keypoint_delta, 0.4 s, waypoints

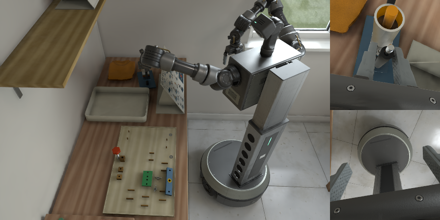R 443 1069 1463, 0 100 0, 89 0 46, 110. L -157 1086 1430, -13 71 69, 98 0 19, 24. Base. Camera 2063, -2 73 68, 100 2 0

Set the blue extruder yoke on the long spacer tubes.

R500500500 L501492500514501503485501498 B500500500
